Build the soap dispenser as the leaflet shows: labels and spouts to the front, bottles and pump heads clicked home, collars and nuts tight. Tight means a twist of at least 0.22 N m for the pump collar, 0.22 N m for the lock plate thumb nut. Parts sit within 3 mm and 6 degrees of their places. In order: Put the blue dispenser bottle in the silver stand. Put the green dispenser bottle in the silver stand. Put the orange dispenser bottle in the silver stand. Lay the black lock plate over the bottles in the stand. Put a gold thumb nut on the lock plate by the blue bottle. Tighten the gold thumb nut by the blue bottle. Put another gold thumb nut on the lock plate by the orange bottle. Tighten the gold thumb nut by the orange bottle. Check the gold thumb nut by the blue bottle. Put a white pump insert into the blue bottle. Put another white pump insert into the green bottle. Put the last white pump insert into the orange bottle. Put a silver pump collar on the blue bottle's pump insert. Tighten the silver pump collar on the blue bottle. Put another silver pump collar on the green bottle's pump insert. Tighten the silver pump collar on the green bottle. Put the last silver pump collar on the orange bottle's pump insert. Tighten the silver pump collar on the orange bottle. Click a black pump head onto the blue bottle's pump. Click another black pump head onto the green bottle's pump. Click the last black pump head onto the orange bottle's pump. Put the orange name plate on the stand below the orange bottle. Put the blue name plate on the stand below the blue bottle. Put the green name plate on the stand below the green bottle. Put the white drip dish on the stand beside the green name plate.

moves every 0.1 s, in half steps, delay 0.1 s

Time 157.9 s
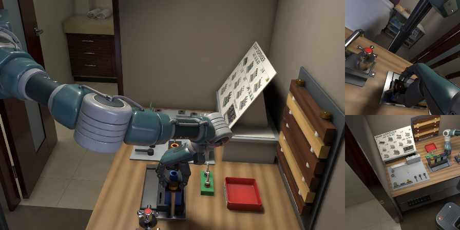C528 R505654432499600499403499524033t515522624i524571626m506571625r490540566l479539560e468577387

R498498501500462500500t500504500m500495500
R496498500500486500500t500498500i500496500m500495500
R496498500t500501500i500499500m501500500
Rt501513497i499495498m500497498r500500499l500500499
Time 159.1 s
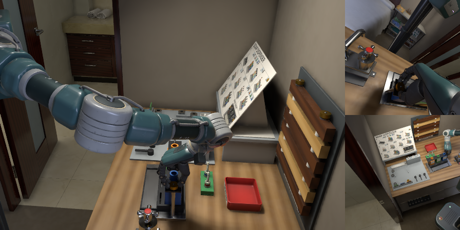C528 R505655431499600499408500539018t508530623i524561624m506564624r491540560l479540554e466576384

R496496506502536499500t513526490l500501498
R496498506502514499500t513525491i498491497r500501498l500501498
Rt514525491m500488495
Rr500501499l500501499
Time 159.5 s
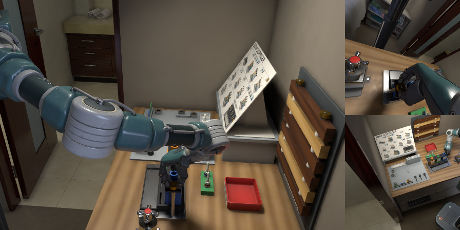C528 R505655431499600499418500557017t509530623i524560624m505564624r490541557l478541552e464575381

R498496505500506500500t514524492i497492497r499501499
R496496506500528500500t513523492
R496498506502548499500t513522492m500489495r500502499
R498496505502538499500t513522492i497492497
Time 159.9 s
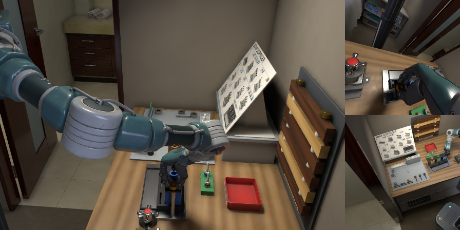C528 R505655431499600499426500567017t511530624i525560624m506564624r490542556l478542551e461575377

Rt514523492
Rt514524491m500487495
Rt514525491i497491497
Rt511520494i498493498m499490496
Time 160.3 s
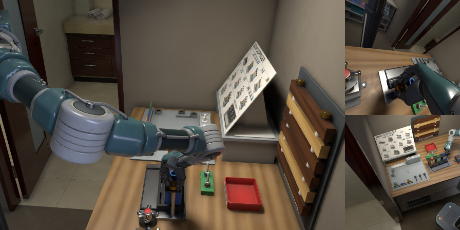C528 R505655431498600499434499575018t511530624i524560624m506565625r490543556l478542551e461575376

Rt504507499i499498500m499497499
Rt500499500i500501500m500501500
Rt500499500
Rt501499500i500502500m500502500
Rt500499499i500502499m500503500
Rt501495499i500506499m500506500r500499501l500499501
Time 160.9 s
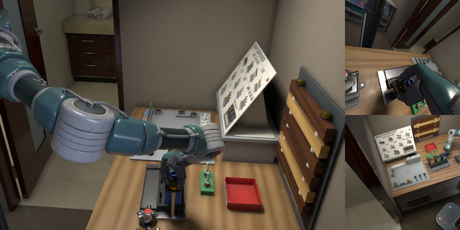C528 R505654432499600500434499575024t511526624i525563625m506566625r490543556l478542551e461575376

Rt502495500i499507500r500499502l500500503
Rt503496500i499506501m500502500r500498506l501498505
Rt503499501r500499504l500499503
Rr500497504l501498505
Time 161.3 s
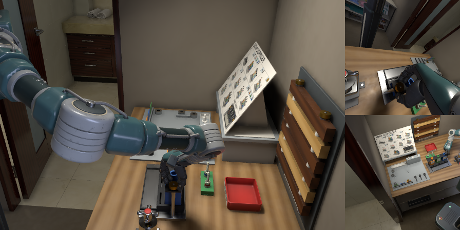C528 R505654432499600500434499575034t513522624i524570625m506571625r490542558l478541554e461575376

Rr500498503
Rm500501501r500499503
hold
Rr500500502l500500501
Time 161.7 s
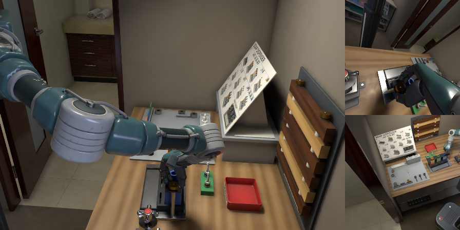C528 R505654432499600500434499576034t515522625i524571625m506571625r490539564l479539559e461575376

Rr500500502
R496498501499492498500r500501501
R496500501499454498500r500501501
R497500503500412500500e542510561
R500498504500392500500
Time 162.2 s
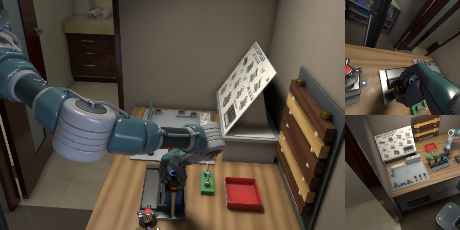C528 R505654431500600500424500566035t515522625i524571625m506572626r490540565l479539560e462575378

R499498503498388501500t500504500i500498500m500497500
R496498501498388501500t500506500i500496500m500494500e533498558
R496498500498394501500i500496500
R496496500498432501500t500505500i500496500m500494500
